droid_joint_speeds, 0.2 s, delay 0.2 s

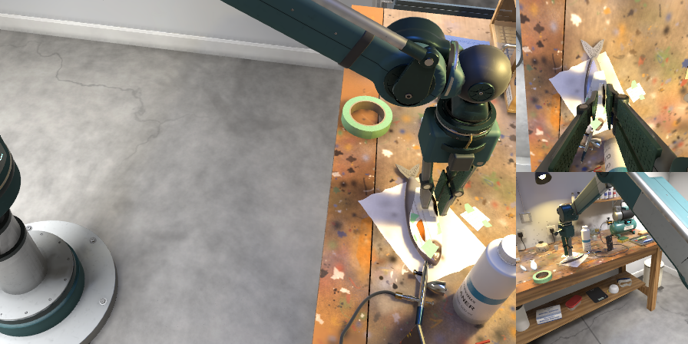R joints 2 56 115 0 87 79, 1134 -40 922, 4 0 -100, 99 15 4, 18. Torso joints 176. Camera 903 -683 1742, -10 61 -78, 98 17 0

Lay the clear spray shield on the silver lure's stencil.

[0.00, 0.01, 0.03, 0.00, 0.00, 0.00, 0.91, 0.000]
